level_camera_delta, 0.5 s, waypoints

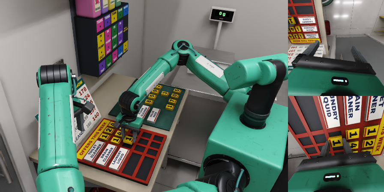R -31 778 805, 0 100 0, -94 0 34, 43. L -210 520 528, 0 100 0, -52 0 -85, 110. Camera 1730, 3 56 83, 100 -5 0

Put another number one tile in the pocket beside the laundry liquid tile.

R496502490500500501490 L501500501
